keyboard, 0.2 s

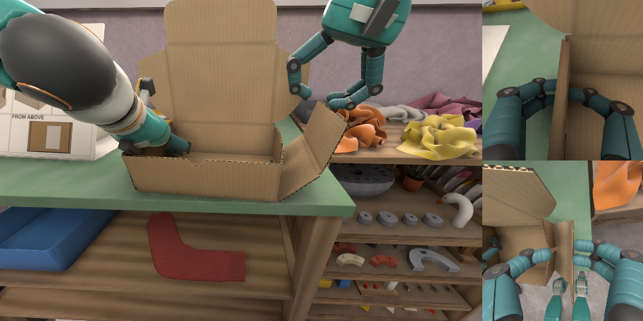R 124 56 303, -18 92 34, 97 22 -8, 28, tips 0 -24 129, 12 22 131, -12 21 130. L -161 164 346, -4 69 72, 99 11 -6, 4, tips 0 14 129, 12 -8 132, -12 -7 131. Base. Head 0 29. Camera 1038, 0 48 88, 100 0 0

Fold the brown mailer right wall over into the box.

R> d40 s3 i1 L> x4
